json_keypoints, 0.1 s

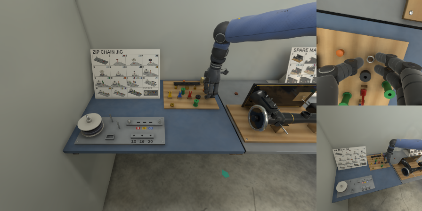R 807 -380 50, 0 0 -100, -100 1 0, 24, tips 0 -24 176, 15 22 178, -15 22 178. Base. Head -5 43. Camera 139 -14 595, 73 -6 -68, -9 -100 0
{"arm": {"points": [807.6, -380.1, 169.5, 829.1, -379.7, 49.5, 785.3, -379.5, 49.6], "thumb": [0.0, -23.8, 176.3], "index": [15.2, 22.3, 177.8], "middle": [-15.2, 22.5, 177.6]}, "base": [0.0, 0.0, 0.000], "head": [-0.090, 0.743]}

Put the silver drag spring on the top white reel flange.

{"arm": {"points": [807.5, -380.0, 162.9, 828.5, -379.5, 42.9, 785.8, -379.3, 43.0], "thumb": [0.0, -22.8, 176.3], "index": [15.2, 21.5, 177.7], "middle": [-15.2, 22.6, 177.5]}, "base": [-0.1, 0.1, 0.000], "head": [-0.090, 0.746]}
